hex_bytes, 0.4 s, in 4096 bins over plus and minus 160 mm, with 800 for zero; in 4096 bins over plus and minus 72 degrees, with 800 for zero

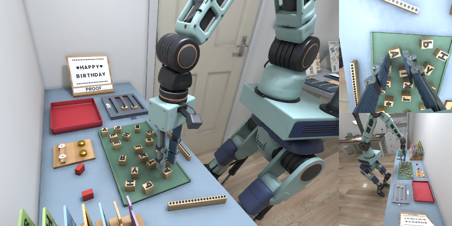R 26 360 391, 1 100 0, -69 0 -73, 30. Base. Camera 427, 4 48 87, 100 -9 0

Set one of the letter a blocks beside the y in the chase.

7FD7FE8147FB7FE7FFC88800800800
